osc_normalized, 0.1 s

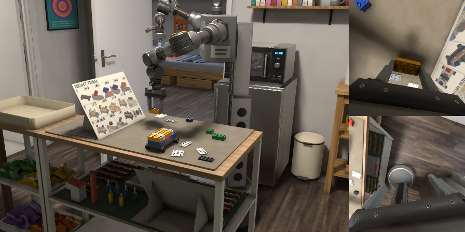R 404 -216 351, 0 0 -100, 0 -100 0, 110. L 422 386 99, 0 0 -100, 86 -52 0, 63. Base. Camera 377 2264 637, -3 -96 -29, -100 3 0

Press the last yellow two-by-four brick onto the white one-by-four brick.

[0.000, 0.000, 0.000, 0.000, 0.000, 0.000, -1.00, -0.042, 0.145, 0.013, 0.000, -0.002, 0.006, 0.04, 0.000, 0.000, 0.000]
